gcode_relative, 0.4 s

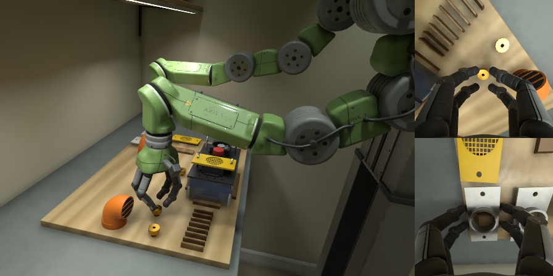R 638 -262 36, 1 1 -100, 0 100 1, 66, tips 18 -41 146, 18 41 146, -18 41 146, -18 -41 146. L 467 200 64, 0 0 -100, 71 71 0, 17, tips 18 17 146, 18 -16 146, -18 -16 147, -18 17 147. Base. Camera 277 735 473, 14 -91 -39, -98 -19 10

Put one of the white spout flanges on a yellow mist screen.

T1 G91 G1 X0.0 Y0.0 Z0.0 A0.0 B0.0 C0.0 S40.6
T1 M100 (thumb) 0.0 10.5 -0.7
T1 M100 (index) 0.0 -11.6 -0.7
T1 M100 (middle) 0.0 -11.8 -0.8
T1 M100 (ring) 0.0 11.2 -0.8
T2 G91 G1 X0.0 Y0.0 Z0.0 A0.0 B0.0 C0.0 S17.4
